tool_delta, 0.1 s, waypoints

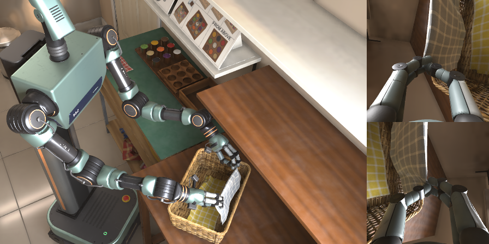R 169 1295 711, 86 50 3, 50 -84 -20, 0, tips 0 -2 140, 12 8 145, -12 8 145. L 242 1295 887, 58 50 -64, -49 85 21, 0, tips 0 1 141, 12 1 142, -12 -9 146. Base. Camera 1484, 2 76 65, 100 -3 0

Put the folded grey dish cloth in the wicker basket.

R491477525524488508500t500518489i500480489m500481490 L491523524475487492500t500480487i500512493m500523488 B500500500
